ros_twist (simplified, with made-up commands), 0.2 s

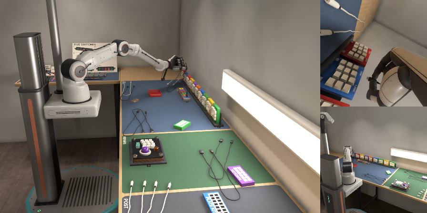R 855 613 144, 98 2 -18, -1 100 8, 0, tips 25 53 155, 26 80 157, 9 64 89, -14 61 79, -31 59 72. Base. Camera 353 -1647 659, 12 93 -35, 99 -12 1

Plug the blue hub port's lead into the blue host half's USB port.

twist: {linear: {x: -0.001, y: 0.002, z: -0.027}, angular: {x: -0.10, y: 0.07, z: 0.02}}
gripper: {position: 0.000}
thumb: {thumb_x: 0.000, thumb_y: 0.000, thumb_z: 0.000}
index: {index_x: 0.000, index_y: 0.000, index_z: 0.000}
middle: {middle_x: 0.000, middle_y: 0.000, middle_z: 0.000}
ring: {ring_x: 0.000, ring_y: 0.000, ring_z: 0.000}
little: {little_x: 0.000, little_y: 0.000, little_z: 0.000}
cmd_vel: {linear: {x: 0.000, y: 0.000}, angular: {z: 0.00}}
